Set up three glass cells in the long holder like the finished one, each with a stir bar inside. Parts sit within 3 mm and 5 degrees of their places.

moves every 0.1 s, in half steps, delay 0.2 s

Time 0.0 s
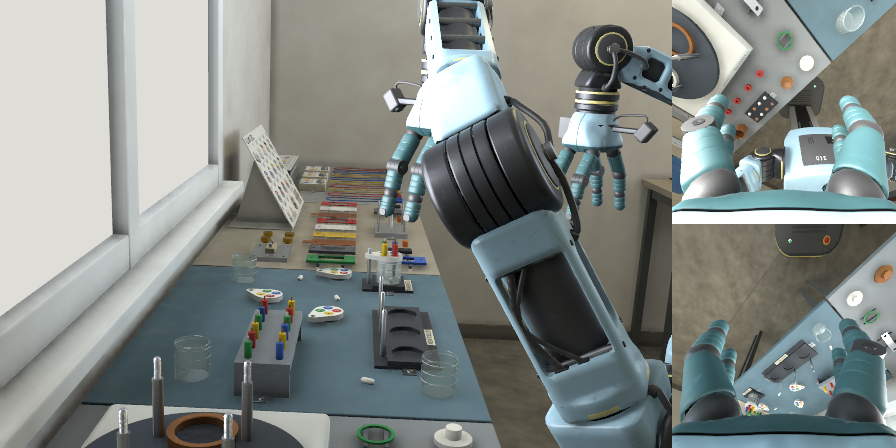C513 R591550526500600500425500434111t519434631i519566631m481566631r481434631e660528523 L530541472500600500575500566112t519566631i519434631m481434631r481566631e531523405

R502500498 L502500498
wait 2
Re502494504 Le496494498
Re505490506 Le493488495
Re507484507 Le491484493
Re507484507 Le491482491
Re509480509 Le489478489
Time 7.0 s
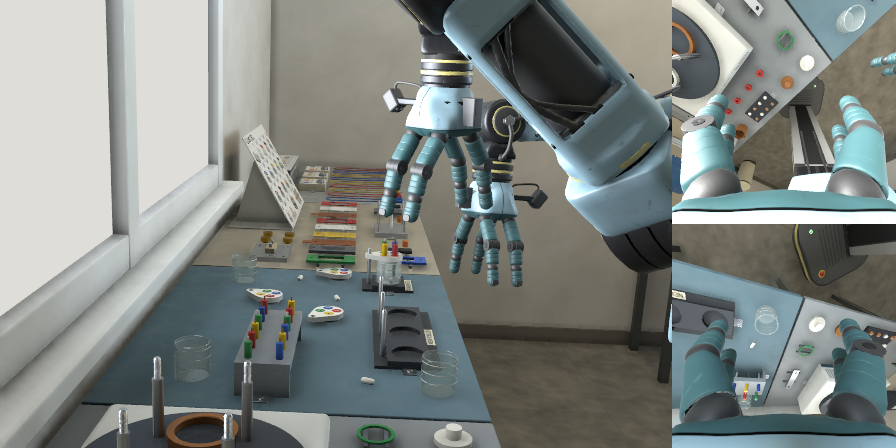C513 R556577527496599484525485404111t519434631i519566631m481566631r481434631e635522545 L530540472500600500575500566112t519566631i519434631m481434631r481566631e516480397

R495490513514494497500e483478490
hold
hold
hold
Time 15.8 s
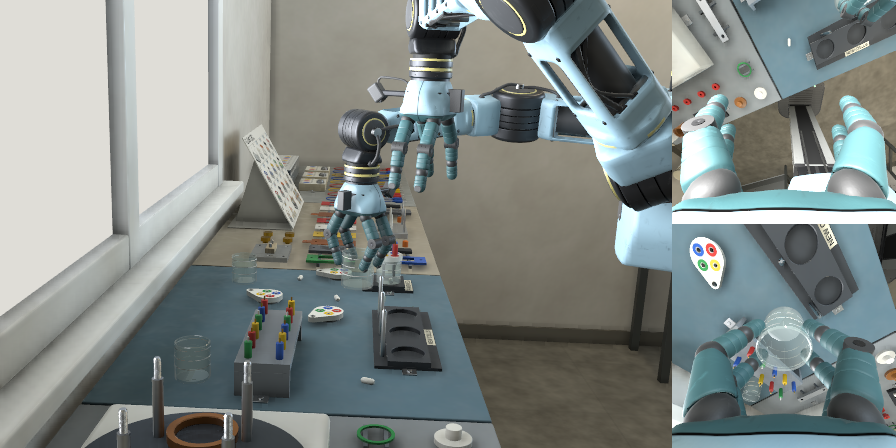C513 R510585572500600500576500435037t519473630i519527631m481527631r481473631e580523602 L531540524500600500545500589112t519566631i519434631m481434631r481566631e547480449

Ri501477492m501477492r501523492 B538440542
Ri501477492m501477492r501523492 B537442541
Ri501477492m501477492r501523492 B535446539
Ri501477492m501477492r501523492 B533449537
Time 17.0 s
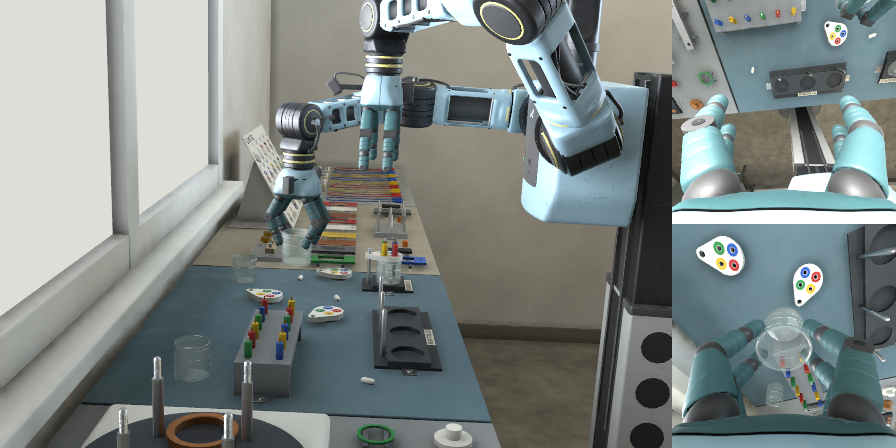C513 R483585604500600499593500462037t519473630i519527631m481527631r481473631e540523655 L518541565500600500515500599112t519566631i519434631m481434631r481566631e556480498

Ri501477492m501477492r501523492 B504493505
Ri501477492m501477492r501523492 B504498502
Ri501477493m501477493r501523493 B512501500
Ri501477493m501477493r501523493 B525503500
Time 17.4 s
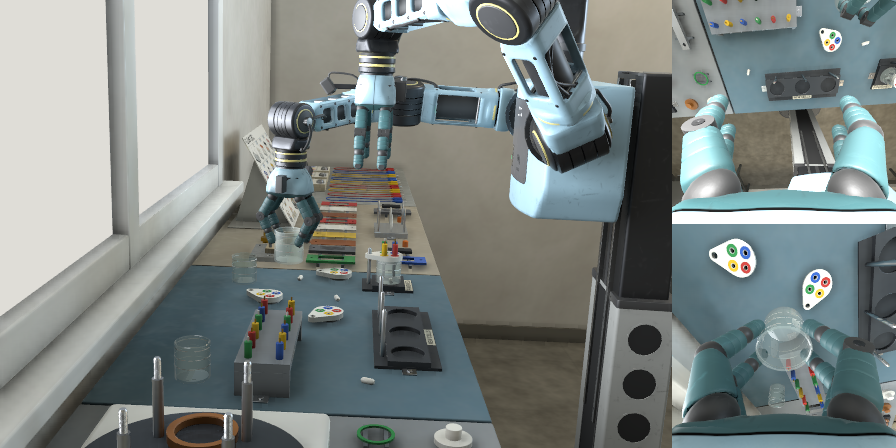C513 R480585606500600499594500465037t519473630i519527631m481527631r481473631e536523659 L516541569500600500512500599112t519566631i519434631m481434631r481566631e556480503

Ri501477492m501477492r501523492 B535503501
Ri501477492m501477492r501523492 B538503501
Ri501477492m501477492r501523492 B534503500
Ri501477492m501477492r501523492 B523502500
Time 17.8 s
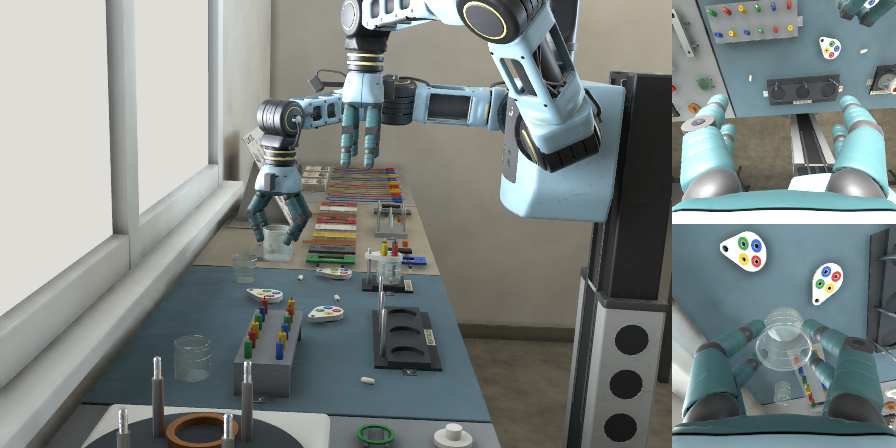C513 R472585606500600500594500465037t519473630i519527631m481527631r481473631e527523658 L508540568500600500512500599112t519566631i519434631m481434631r481566631e547480503

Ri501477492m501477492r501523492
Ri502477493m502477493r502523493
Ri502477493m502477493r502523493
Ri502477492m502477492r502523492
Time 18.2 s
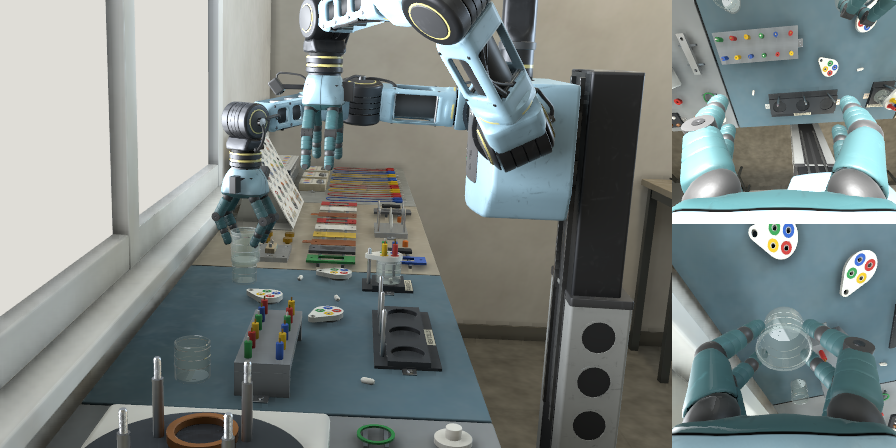C513 R459586606500600500594499465037t519473630i519527631m481527631r481473631e516523660 L495541569501600500512500599112t519566631i519434631m481434631r481566631e537480503

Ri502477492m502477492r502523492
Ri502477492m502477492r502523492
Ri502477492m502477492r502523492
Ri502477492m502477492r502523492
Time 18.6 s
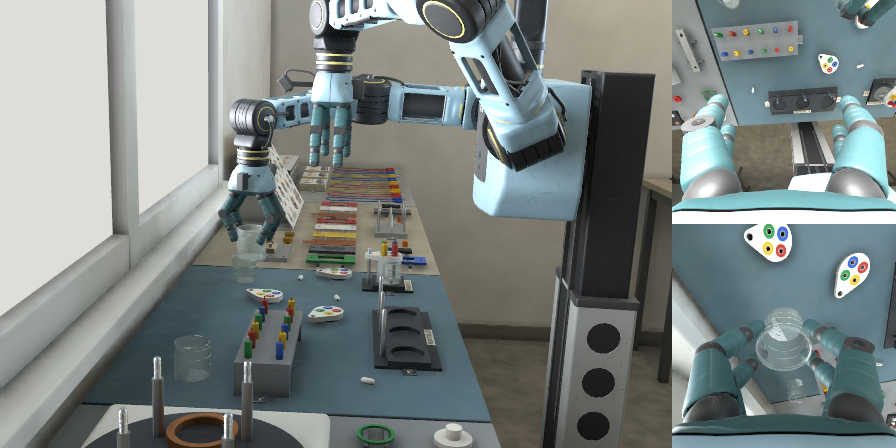C513 R462585606500600500594500465037t519473630i519527631m481527631r481473631e517523659 L498540569500600500512500599112t519566631i519434631m481434631r481566631e537480504

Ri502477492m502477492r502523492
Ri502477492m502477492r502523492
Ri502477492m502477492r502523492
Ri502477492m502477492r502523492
